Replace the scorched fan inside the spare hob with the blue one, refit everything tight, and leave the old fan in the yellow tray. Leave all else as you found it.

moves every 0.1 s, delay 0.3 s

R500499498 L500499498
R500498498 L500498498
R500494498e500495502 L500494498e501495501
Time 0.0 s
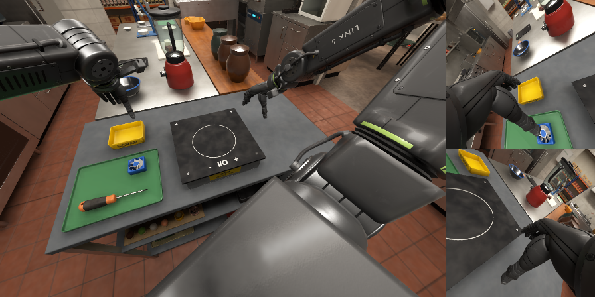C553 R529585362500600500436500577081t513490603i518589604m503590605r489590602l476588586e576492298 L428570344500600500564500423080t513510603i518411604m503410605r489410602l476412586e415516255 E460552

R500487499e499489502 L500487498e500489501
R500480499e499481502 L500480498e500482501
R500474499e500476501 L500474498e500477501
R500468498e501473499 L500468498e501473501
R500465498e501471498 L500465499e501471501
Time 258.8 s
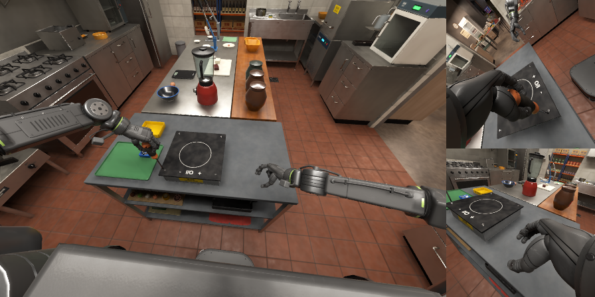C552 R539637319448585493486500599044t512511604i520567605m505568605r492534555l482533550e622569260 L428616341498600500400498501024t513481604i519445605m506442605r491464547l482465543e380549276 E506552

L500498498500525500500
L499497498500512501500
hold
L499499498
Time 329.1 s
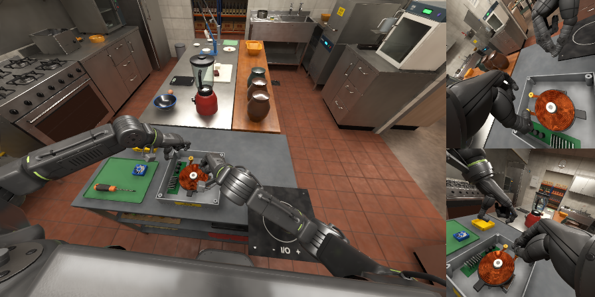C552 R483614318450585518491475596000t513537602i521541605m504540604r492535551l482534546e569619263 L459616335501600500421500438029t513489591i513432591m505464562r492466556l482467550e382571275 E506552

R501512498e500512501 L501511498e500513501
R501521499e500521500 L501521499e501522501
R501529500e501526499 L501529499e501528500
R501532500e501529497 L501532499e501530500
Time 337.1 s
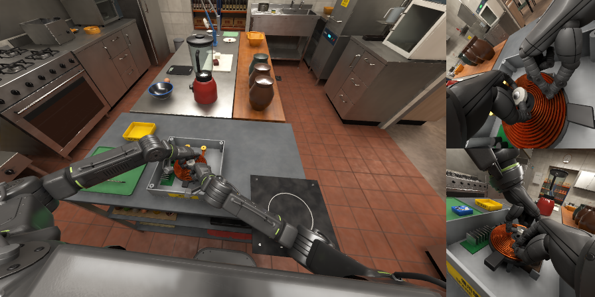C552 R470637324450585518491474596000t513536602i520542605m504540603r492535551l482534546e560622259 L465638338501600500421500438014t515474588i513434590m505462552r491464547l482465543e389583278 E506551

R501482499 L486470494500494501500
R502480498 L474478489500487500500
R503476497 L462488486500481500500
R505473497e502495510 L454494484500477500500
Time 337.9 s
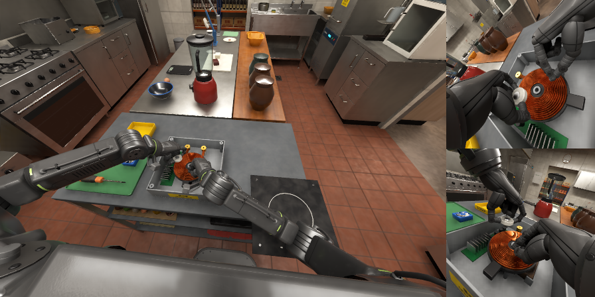C552 R471627323450585517491475596000t513536602i520542605m504540605r492535551l482534546e559621261 L452626334500600500436500423014t514475588i514434590m505462552r491464547l482465543e381573270 E506552

R527483495496501499500 L447499481500475501500
R533490495495501498500 L448500482500475501500
R537496495494501498500e527495499 L454506484500477500500
R540499495494502498500m500499500e530495497 L461515486500480500500
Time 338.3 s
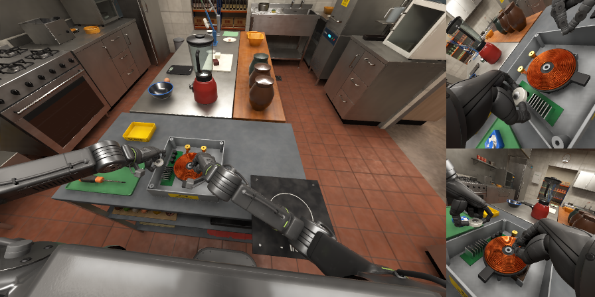C552 R476618322450585516491477597000t513536602i520542605m504540605r492535551l482534546e562620264 L435625328500600500461500408014t514475588i514434590m505462552r491464547l482465543e374560259 E506551

R541501495493502498500 L473529490500486500500
R541502495493502498500 L484542493
R541503495493501498500m501500500 L493551496
R541502495493501498500e537487496 L498554498
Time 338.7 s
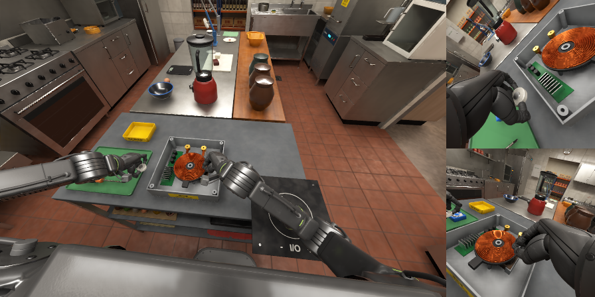C552 R487617320452587511492483598000t513536602i520541605m504540605r492535551l482534546e570619263 L420628324500600500485500401014t514475588i514434590m505462552r491464547l482465543e372547252 E506551

R541502494493501498500e545478502 L500548498
R541502494493502498500e550470506 L501539498
R541502495493502498500e553463506 L501527498
R539502495493501498500e549462504 L501518498
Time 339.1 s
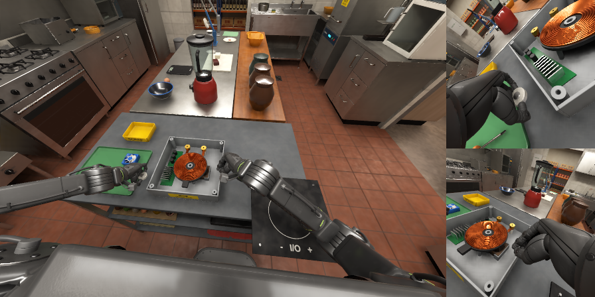C552 R500618319454589505493491599000t513536602i520541605m505540605r492535551l482534546e580617261 L417644323501600500489500401014t514475588i514434590m505462552r491464547l482465543e373554254 E506552

R529501496e535470502
Re520483501 Lt503475488
hold
hold
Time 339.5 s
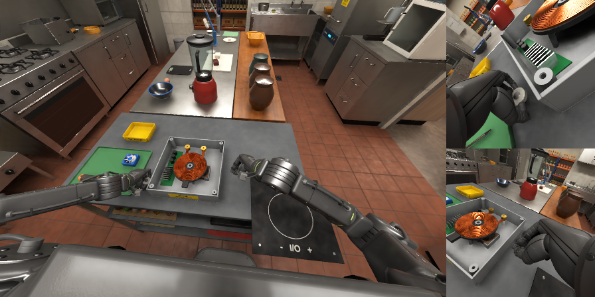C552 R513619317456590499495498600000t513536602i520541605m505540605r492535551l482534546e596606262 L417654323500600500489500401014t514475588i514434590m505462552r491464547l482465543e374562256 E506551

hold
hold
Lt501486495i503522491
Lt501500500i500501500
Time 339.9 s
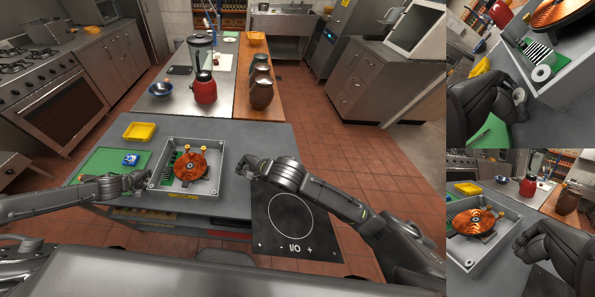C552 R515618317456590498495500600000t513536602i520541605m505540605r492535551l482534546e601602262 L417654323500600500489500401014t513475589i514434590m505462552r491464547l482465543e374563256 E506552

Rt499500500 Lt500501500i500499500
Lt500500499i500497500
Lt499501500i500498500
Rt500501500 Lt499502500i500498501
Lt499503500i500497502
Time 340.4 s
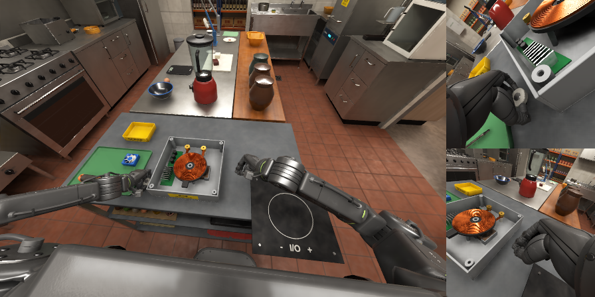C552 R515618317456590498495500600000t513536602i520541605m505540605r492535551l482534546e601602262 L417654323500600500489500401017t514477589i513434591m505462552r491464547l482465543e374563256 E506552

L501500499i500497502
Lt500507501i500499500m500501504r500500501l500501503
Lt500508502i500502499m500502506r500502505
Lt500508502m500501507r500501504l501502503
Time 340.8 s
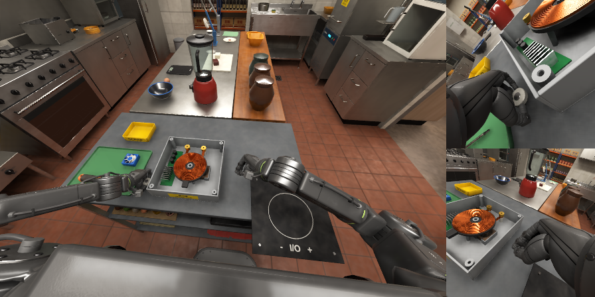C552 R515618317456590498495500600000t513536602i520541605m505540605r492535551l482534546e601602262 L417654323500600500489500401020t513479589i513431592m505462552r491464547l482465543e374563256 E506551

Rm499500500 Lt500505501m500500506r500502506l501501504
Lm500500504
Lr500501504l500500503
hold
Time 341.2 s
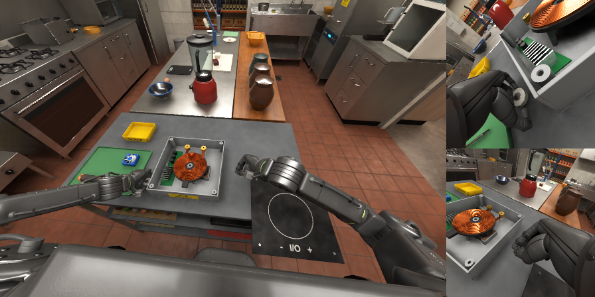C552 R515619317456590498495500600000t513536602i520541605m505540605r492535551l482534546e601602262 L417654323500600500489500401027t512487591i513431591m505464558r492465550l482466546e374563256 E506552

Lm500500501
hold
Rm501500500
hold
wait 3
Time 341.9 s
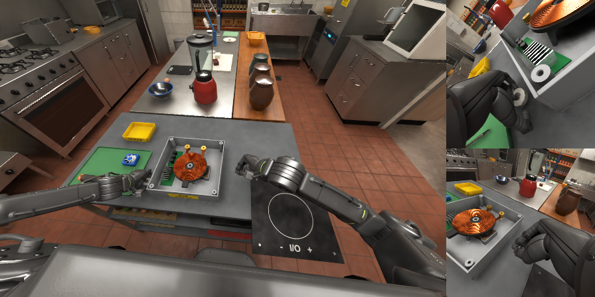C552 R515618317456590498495500600000t513536602i520541605m504540605r492535551l482534546e601602262 L417654323500600500489500401029t513489591i513431591m505464562r492466555l482467550e374563256 E506552

hold
L501485499
L502471500
L502455500
L503445500
L502438499
L502438499
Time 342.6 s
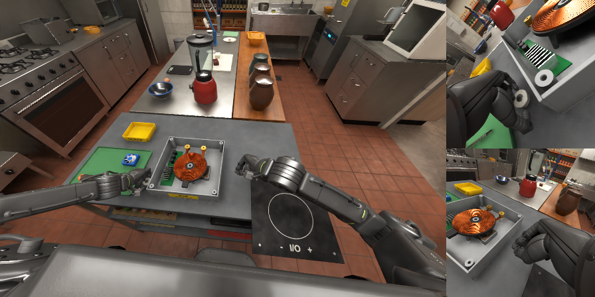C552 R515619317456590498495500600000t513536602i520541605m505540605r492535551l482534546e601602262 L417651323500600500489500401029t513489591i513431591m505464562r492466555l482467550e373561256 E506551

L501454498
hold
hold
hold
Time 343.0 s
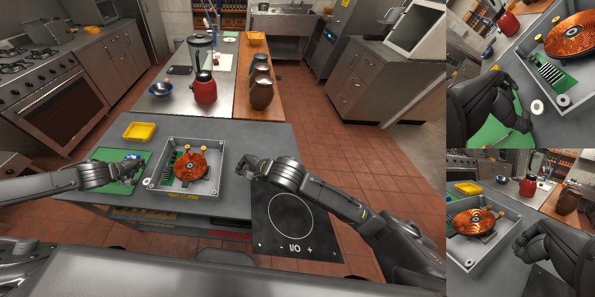C552 R515619317456590498495500600000t513536602i520541605m505540605r492535551l482534546e601602262 L417632323500600501489501401029t513489591i513431591m505464562r492466555l482467550e372548252 E506552

hold
L501499499
Rt500500499
Lt501502502i500498504m500500503
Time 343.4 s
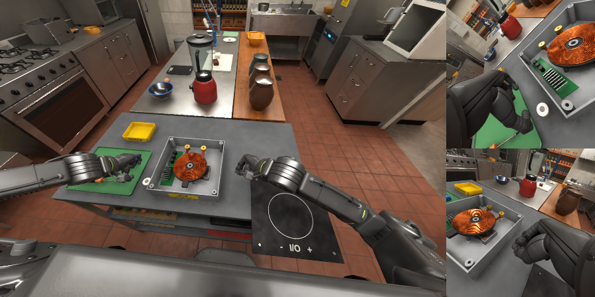C552 R515619317456590498495500600000t513536602i520541605m505540605r492535551l482534546e601602262 L417626323500600500489500401029t513489591i513431591m505464562r492466555l482467550e372544250 E506552

L501499499t501507509i501491511m499496519
Lt501514512i503484512m499480535
Rt500501500 Lt500518510i504483508m500454538
Li505492504m501452525
Li505496501m501466508
Lt499503499i503499500m501484500
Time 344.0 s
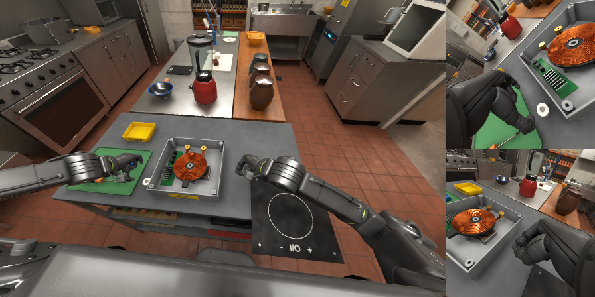C552 R515619317456590498495500600000t513535601i520541605m505540605r492535551l482534546e601602262 L417626323500600500489500401050t514499601i515418603m504455589r492466555l482467550e372544250 E506552

Rm500499499
hold
hold
L516500516500506500500t500490501i500505501m500505500
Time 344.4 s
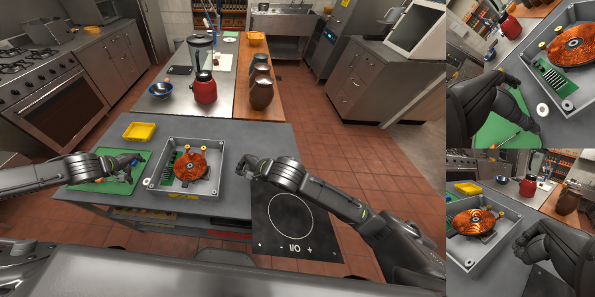C552 R515619317456590498495500600000t513535602i520541605m505540605r492535551l482534546e601602262 L417626323500600500489500401080t513510603i520412605m505412605r492466555l482467550e372544250 E506552

L531500532500513500500t500485501i500511501m500511500
L544501545500518500500t500484501i500512501m500512500
R501500500 L549501550500521500500t500487500i500512500m500512500e514564541
L551501551500521500500t500488500i500511500m500512500
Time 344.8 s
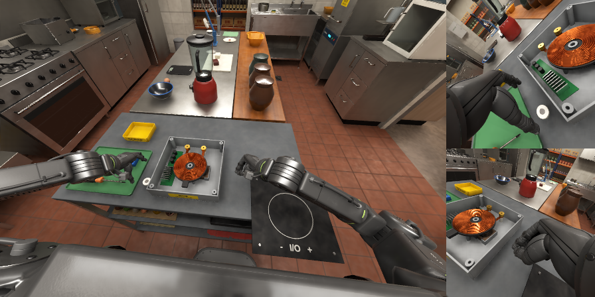C552 R515618317456590498495500600000t513535602i520541605m505540604r492535551l482534546e601602263 L419626326500600500486500401080t513506604i520414605m505413605r492466555l482467550e372545251 E506551

L552499551500522500500t500493500i500511500m500512500
L552500551501522500500t500492500i500501500m500502500
L552500551501522500500t502473494i499511499m500511498r500500498l500500499
L551500551501522500500t500498500i500504500m500504500r500500501l500500501
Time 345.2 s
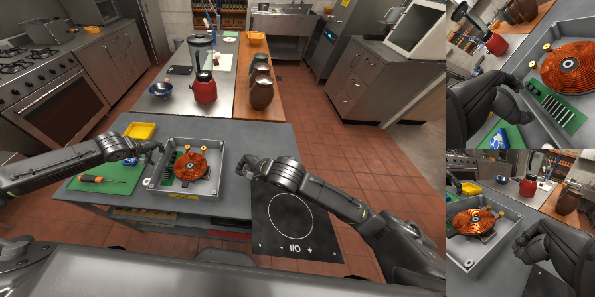C552 R515618317456590498495500600000t513535602i520541605m505540604r492535551l482534546e601602262 L434627341500600499465499406047t513489604i520429606m505429605r492466555l482467550e376565263 E506551

L549500548501521500500t501484496i499512498m500512497r500500499l500500499
L536500535501515500500t499513502i501499500m500499501r500500501l500500501
L521499519
hold
